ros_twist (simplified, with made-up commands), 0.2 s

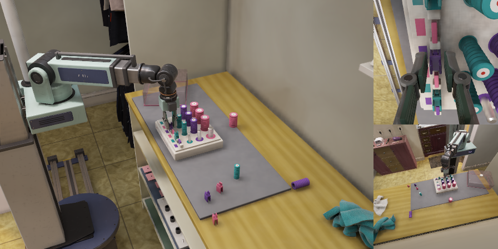R 465 -309 951, 0 0 -100, 100 1 0, 21. Base. Camera 71 -1564 1854, 29 77 -57, 93 -37 -3

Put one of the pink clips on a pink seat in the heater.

twist: {linear: {x: 0.002, y: -0.003, z: 0.120}, angular: {x: 0.00, y: 0.00, z: 0.00}}
gripper: {position: 0.021}
cmd_vel: {linear: {x: 0.000, y: 0.000}, angular: {z: 0.00}}
